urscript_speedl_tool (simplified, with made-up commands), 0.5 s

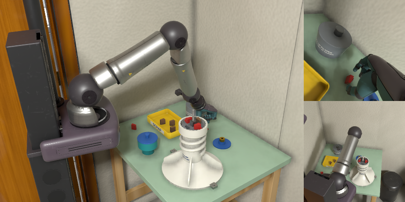R 210 892 1374, 0 100 -1, 73 0 68, 27, tips 15 18 124, 15 76 126, 6 44 74, -10 40 66, -21 39 60. Base. Camera 1577, -2 48 87, 100 4 0

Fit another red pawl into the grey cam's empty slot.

speedl(in_tool([-0.003, 0.001, 0.032, 0.00, 0.00, -0.11]), a=5)
rq_move(221)
set_thumb([0.000, 0.013, 0.000])
set_index([0.000, -0.019, 0.000])
set_middle([0.000, 0.000, 0.000])
set_ring([0.000, 0.000, 0.000])
set_little([0.000, 0.000, 0.000])
set_base([0.000, 0.000, 0.000])
